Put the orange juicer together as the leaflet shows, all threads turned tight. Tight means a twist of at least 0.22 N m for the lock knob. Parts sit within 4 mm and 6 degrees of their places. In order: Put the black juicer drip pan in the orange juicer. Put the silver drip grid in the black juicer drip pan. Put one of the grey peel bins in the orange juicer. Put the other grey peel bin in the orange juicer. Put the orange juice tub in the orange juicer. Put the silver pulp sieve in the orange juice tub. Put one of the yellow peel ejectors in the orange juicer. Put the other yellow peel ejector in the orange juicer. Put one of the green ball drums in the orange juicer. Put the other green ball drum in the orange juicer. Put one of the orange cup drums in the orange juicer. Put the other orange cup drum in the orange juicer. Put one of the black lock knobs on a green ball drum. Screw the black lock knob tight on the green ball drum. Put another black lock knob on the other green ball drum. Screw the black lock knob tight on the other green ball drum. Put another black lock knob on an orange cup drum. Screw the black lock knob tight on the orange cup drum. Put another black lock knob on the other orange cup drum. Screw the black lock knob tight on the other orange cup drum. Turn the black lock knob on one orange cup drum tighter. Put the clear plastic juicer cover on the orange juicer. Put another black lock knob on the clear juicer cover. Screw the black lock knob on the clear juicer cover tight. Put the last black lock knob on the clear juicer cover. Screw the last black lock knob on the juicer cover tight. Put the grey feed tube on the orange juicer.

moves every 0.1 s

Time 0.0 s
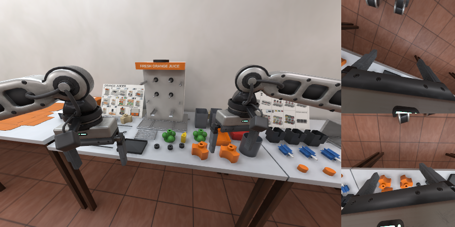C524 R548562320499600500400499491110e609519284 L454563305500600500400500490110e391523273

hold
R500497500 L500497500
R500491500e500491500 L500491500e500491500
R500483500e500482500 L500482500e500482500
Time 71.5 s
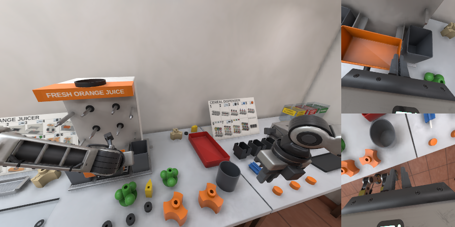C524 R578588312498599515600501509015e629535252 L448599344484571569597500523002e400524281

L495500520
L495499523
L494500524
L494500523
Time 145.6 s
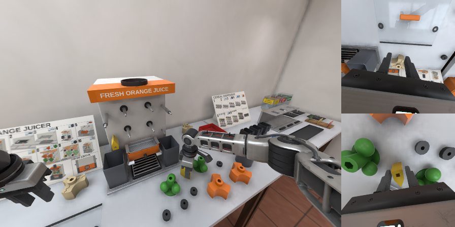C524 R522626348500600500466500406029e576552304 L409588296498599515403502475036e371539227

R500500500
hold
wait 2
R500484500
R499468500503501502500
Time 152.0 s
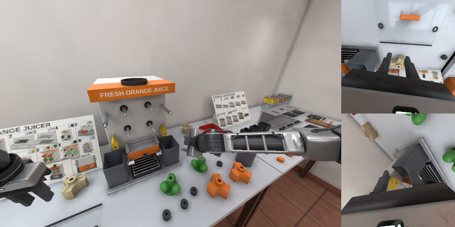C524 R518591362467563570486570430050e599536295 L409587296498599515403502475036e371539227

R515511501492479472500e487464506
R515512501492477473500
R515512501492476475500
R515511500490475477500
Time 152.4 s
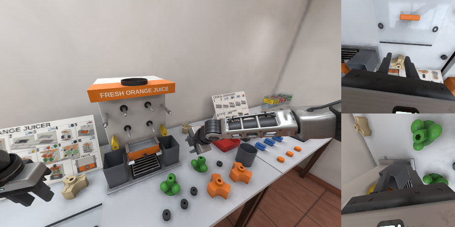C524 R524596363475582552536558427050e593523297 L409588296498599515403502475036e371539227

R515511500489474478500
R515510499489472480500
R515511498488471481500
R515510499488470483500
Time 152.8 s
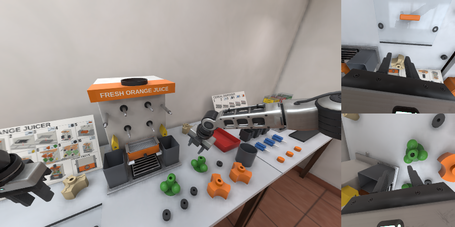C524 R531601363486594530577530443050e588522300 L409588296498599515403502475036e371539227

R515509499487470485500
R517510499486470487500
R517512500486472490500
R515515501490479493500
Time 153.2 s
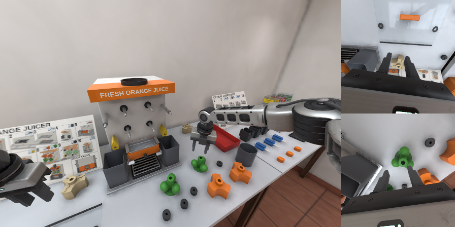C524 R538605362496600506597505478050e581528304 L409588296498599515403502475036e371539227

R513517501494486496500
R509512501497493498500
R504505501499497499500
hold
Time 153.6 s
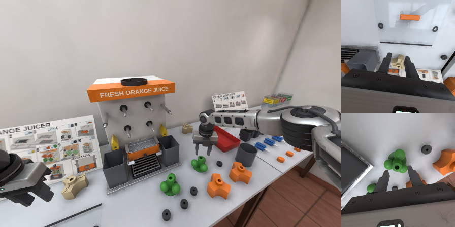C524 R542610363499600500600500491050e579532305 L409587296498599515403502475036e371539227

hold
R498508500e497502501
R497516500e495505501
R498519499e494509503
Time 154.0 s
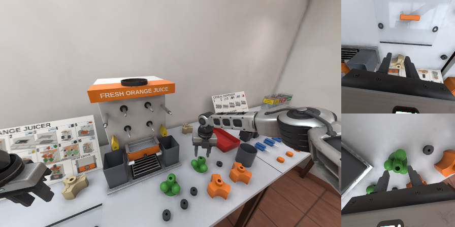C524 R541614363500600500600500492050e577533306 L409588296498599515403502475036e371539227

R499517500e495510503
R500516500
R500514500
R500508500
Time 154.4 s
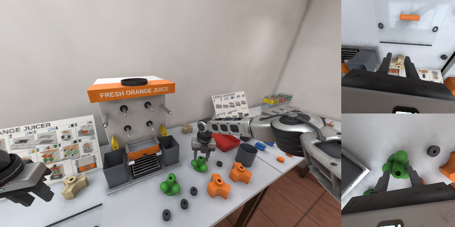C524 R541621362500600500600500492050e576538306 L409588296498599515403502475036e371539227

R500502500
hold
hold
R500500500500500500460
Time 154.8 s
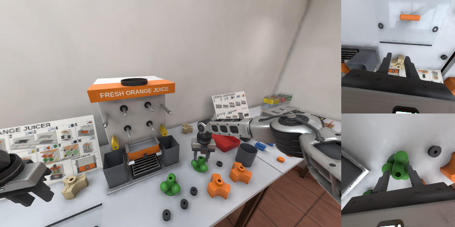C524 R541621362500600500600500492047e576538306 L409588296498599515403502475036e371539227

R500500500500500500460
R500500500500500500467
hold
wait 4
R500484500
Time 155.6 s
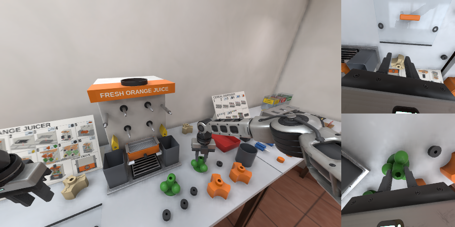C524 R541621362500600500600500492033e576538306 L409588296498599515403502475036e371539227

R499468498502500501500
R497460492508500503500e526469490
R493463485514500506500e537466482
R484468480520500510500e539470478
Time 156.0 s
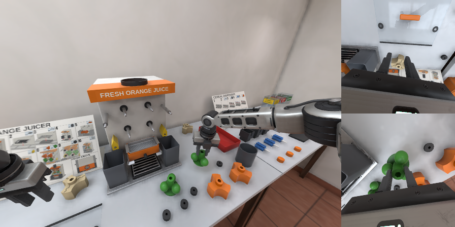C524 R539607359495599512600506492033e586527302 L409588296498599515403502475036e371539227

R474472478524500512500
R463475481525499512500
R455476485524499512500
R454477490524499512500
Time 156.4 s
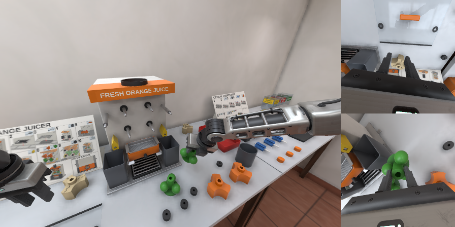C524 R523594351477584550596527499033e595519295 L409588296498599515403502475036e371539227

R456476492526500513500
R459472495527500514500
R461466498529499514500
R464463499530499514500
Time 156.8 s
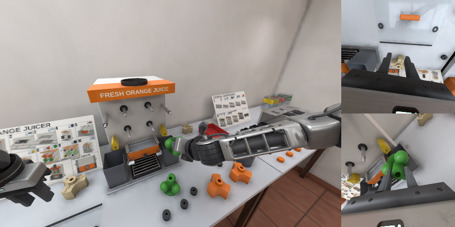C524 R506582349463551578589543514033e594527298 L409588296498599515403502475036e371539227

R466464499530500515500
R469475497529500514500
R471491493527499513500
R474498496520499510500e473530509
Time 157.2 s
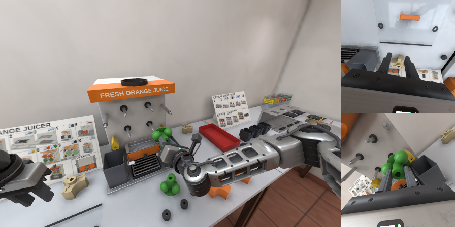C524 R493574347457509590580551533033e585542302 L409588296498599515403502475036e371539227

R478498503513500506500
R485497506507500502500
R493499503
R498499501
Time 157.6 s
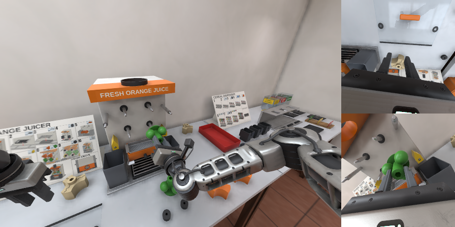C524 R487573349457500590578550537033e578546305 L409588296498599515403502475036e371539227

hold
hold
hold
R498499504500501500500
R496499508500502500500
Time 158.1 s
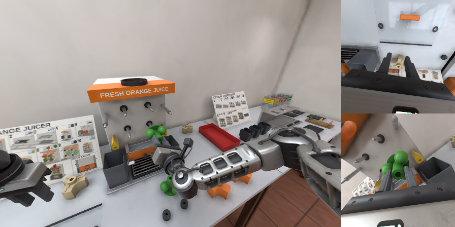C524 R487573349458500591578550536033e577546305 L409588296498599515403502475036e371539227

R495499509
R496499508
R496500508
R496500509
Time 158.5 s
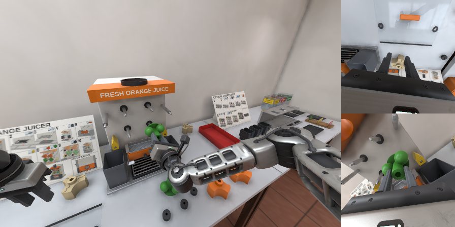C524 R485573354459500591579550535033e575546305 L409588296498599515403502475036e371539227

R496500509
R496499509
R494499513
R492500517
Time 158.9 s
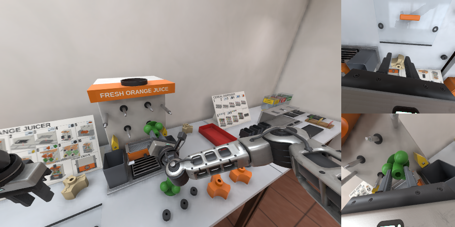C524 R483573358459501591579550535033e573546306 L409588296498599515403502475036e371539227

R492500519e488497503
R492500518
R493499516
R494499513
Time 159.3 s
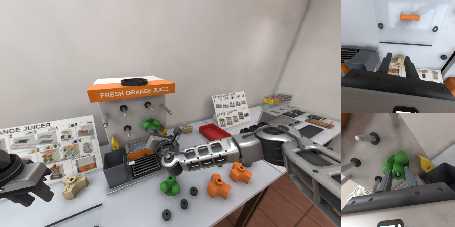C524 R479573366459501591579550536033e569546307 L409588296498599515403502475036e371539227

R496499510
R497499508
R498499505
hold
hold
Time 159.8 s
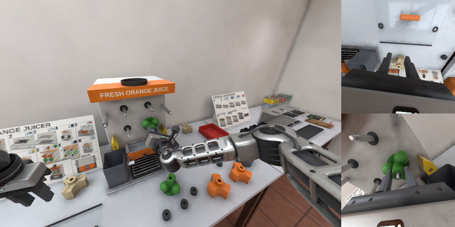C524 R478573369459501591579551535033e567546307 L409588296498599515403502475036e371539227

R500499501501500500517
hold
hold
hold
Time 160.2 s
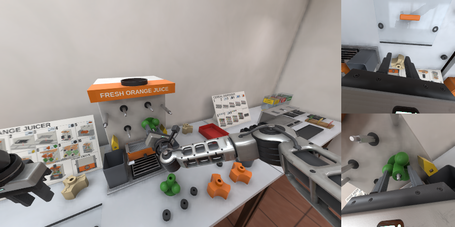C524 R478573369459500591579550536050e567546307 L409588296498599515403502475036e371539227

R501501498
R506501488
R512502476499500499500
R516506467494500496500
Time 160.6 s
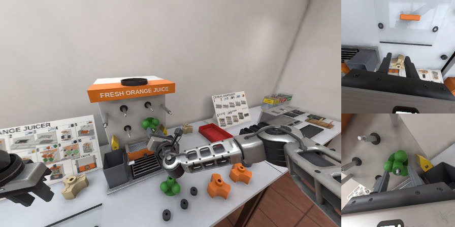C524 R481573362459502591579550535050e570546307 L409588296498599515403502475036e371539227

R518511466489500491500e520487497
R516517474483500485500e513476499
R514521483477499480500
R512524486474497478500
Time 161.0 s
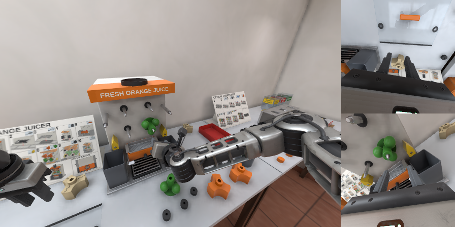C524 R488581352462536585589538524050e576537306 L409588296498599515403502475036e371539227

R512524486474496479500
R511523485474495480500
R512522485473495480500
R513522485473494481500
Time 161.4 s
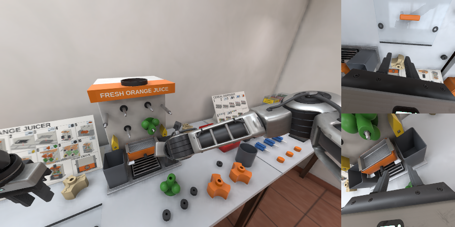C524 R493591346473575561596518521050e575524305 L409588296498599515403502475036e371539227

R513521484472493482500
R513520482472492482500
R512520481472492483500
R512523482472491485500
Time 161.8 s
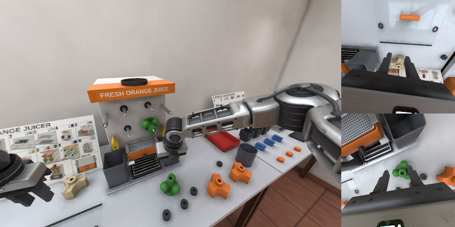C524 R497598339488595528596504527050e569520306 L409588296498599515403502475036e371539227

R511525483474491487500
R507525487482494492500
R503523493491497496500
R502516498
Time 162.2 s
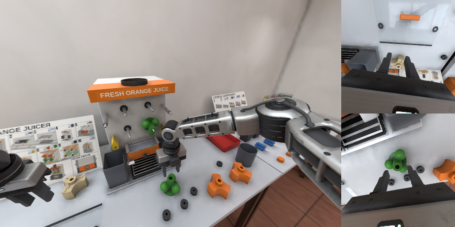C524 R501610334500600500593500536050e564528308 L409588296498599515403502475036e371539227

R501507500499500499500
hold
hold
hold
R499508499
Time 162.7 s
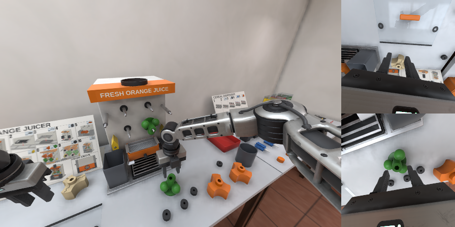C524 R501610334500600500594500535050e563530308 L409588296498599515403502475036e371539227

R498516498
R498519498500501501500
R499517499e495506501
R500515500e497504500
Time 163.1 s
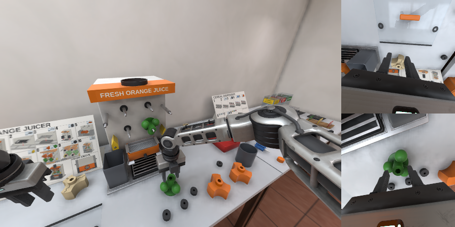C524 R500618333499600500594501535050e562533308 L409588296498599515403502475036e371539227

R500513500e496507501
R500509499
hold
hold
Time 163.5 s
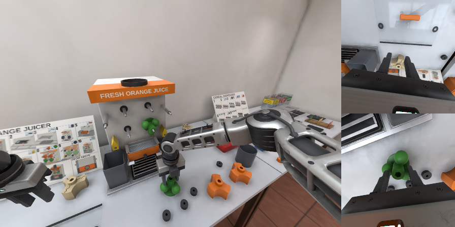C524 R500622333499600500594501534050e561536309 L409588296498599515403502475036e371539227

hold
R500499501500500500460
R500499500500500500460
R500500500500500500460
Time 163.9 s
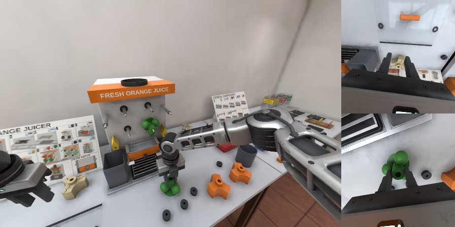C524 R500622333499600500594501534033e561535308 L409588296498599515403502475036e371539227

R500500500500500500490
R500500500500500500490
R500500500500500500490
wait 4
R500484500501500500500
R498468500503501501500
R490460501511503505500
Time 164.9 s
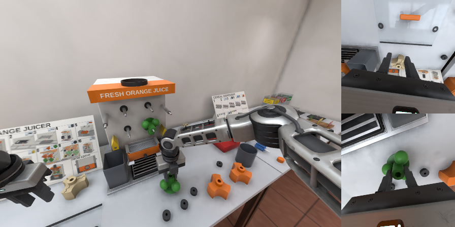C524 R500617333499600501594500534033e562532308 L409588296498599515403502475036e371539227

R483462500520506510500
R478468499525508513500e508469494
R477474499526508515500
R475477498526507517500
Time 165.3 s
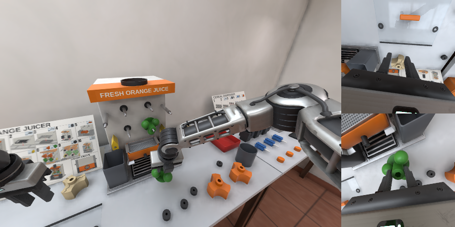C524 R491601333484592536596507525033e565519306 L409588296498599515403502475036e371539227

R475476498526507518500
R475475498526507519500
R475474498526506520500
R475473497526505521500
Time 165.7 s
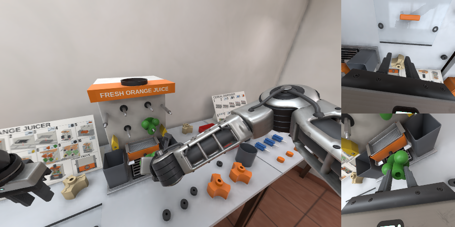C524 R482592332469569566595522522033e562522307 L409588296498599515403502475036e371539227

R476472496526504521500
R477472496525503521500
R478474496523502520500
R478476501521501518500
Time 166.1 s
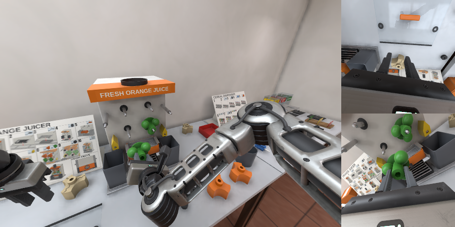C524 R471579330458524588585544529033e553532308 L409588296498599515403502475036e371539227

R478479507519501515500
R482486513512501510500
R487493516506500505500
R493497512
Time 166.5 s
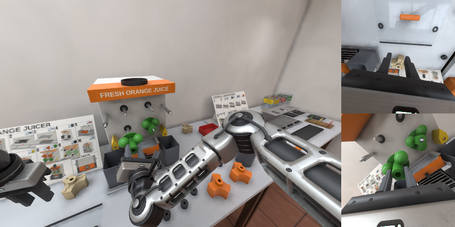C524 R464573335457500590578550537033e546537308 L409588296498599515403502475036e371539227

R497500505
hold
hold
hold
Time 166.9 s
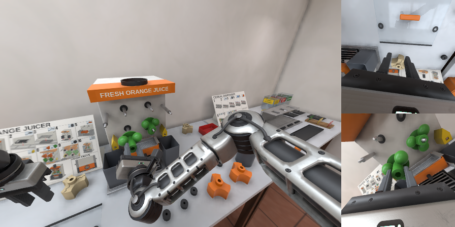C524 R463573336457500590578550537033e545537308 L409588296498599515403502475036e371539227

R497499505500501501500
R495500509e494499499
R494500510
R495500509
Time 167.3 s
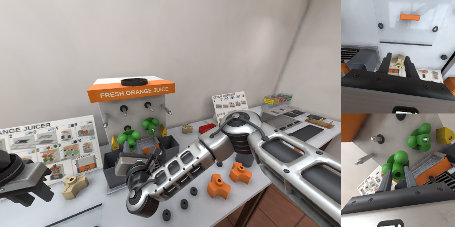C524 R461573340458500591578551536033e544537308 L409588296498599515403502475036e371539227

R496500509
R496500509
R496499509
R496499509
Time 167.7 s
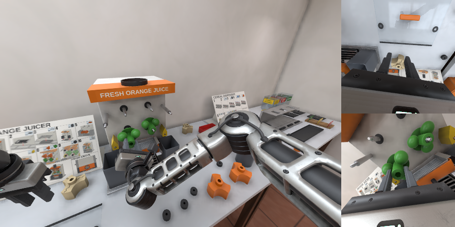C524 R459573344458500591578551536033e543537307 L409588296498599515403502475036e371539227

R494500512
R492500516
R491499519
R491499519
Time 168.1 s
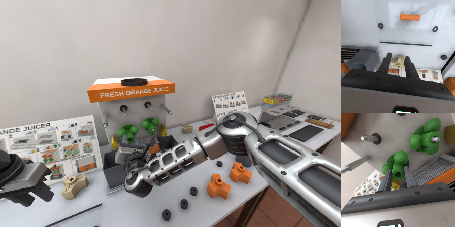C524 R456573351458500591578551536033e542538307 L409588296498599515403502475036e371539227

R492500516
R494500513
R495499510
R496499508
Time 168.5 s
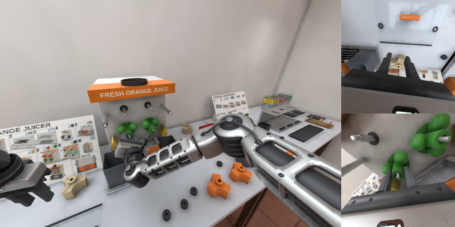C524 R453573356458500591578551536033e540539307 L409588296498599515403502475036e371539227

hold
hold
hold
R499500502500500500517
hold
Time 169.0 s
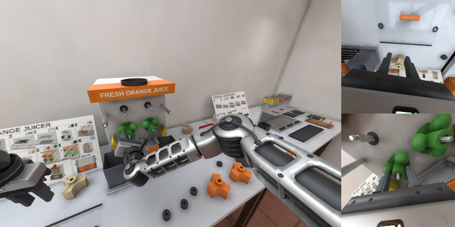C524 R453573357458500591578551536041e539539307 L409588296498599515403502475036e371539227

hold
hold
R504500493e501495501
R509501481 Le500500500
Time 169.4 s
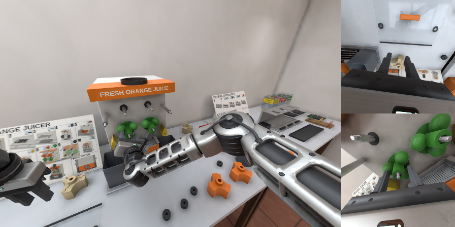C524 R453572355458500591578551536050e539537307 L409587296498599515403502475036e371539227

R517502472498500499500
R527504469495501498500
R537510475489501495500
R545514485483500492500
